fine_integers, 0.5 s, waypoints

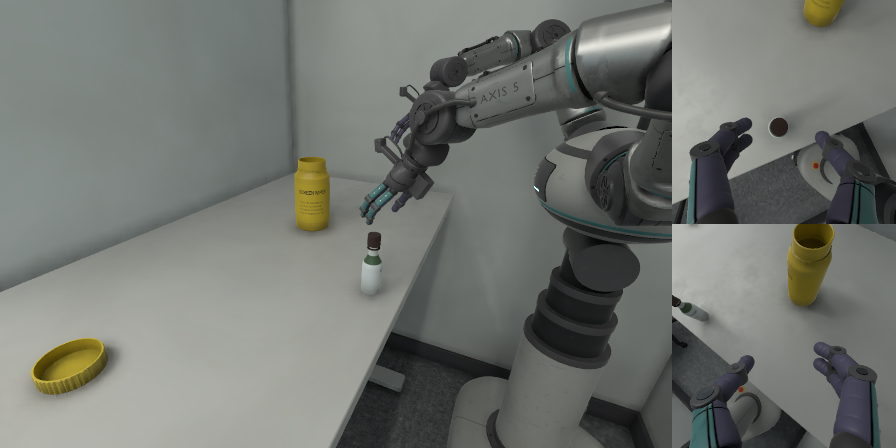R 403 -46 218, 43 37 -82, 65 -76 0, 48, tips 0 -30 96, 8 29 97, -8 29 97. L 347 240 152, 46 -24 -86, -44 -90 1, 51, tips 0 32 97, 8 -31 97, -8 -31 97. Camera 206 709 336, 39 -83 -39, -90 -43 2
40335,-4631,21833,-26385,-9696,-8255,4818,0,-3024,9577,760,2931,9660,-760,2918,9691,34704,23979,15198,28319,-6515,7862,5132,0,3165,9651,760,-3098,9673,-760,-3097,9673

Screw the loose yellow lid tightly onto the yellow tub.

40342,-4493,21821,-26394,-9700,-8252,4819,0,-2961,9541,760,2960,9661,-760,2948,9692,33468,25160,14598,28367,-6464,7844,4156,0,3165,9648,760,-3003,9675,-760,-3003,9675
